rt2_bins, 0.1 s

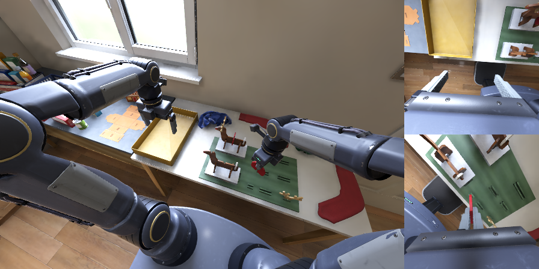R 389 -90 209, 0 0 -100, 83 -55 0, 6. L 358 320 315, 0 0 -100, 0 -100 0, 110. Base. Camera 44 28 746, 60 22 -77, 35 -94 0

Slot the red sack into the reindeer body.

0 129 136 129 127 128 113 255 128 128 128 128 128 128 0 128 128 128
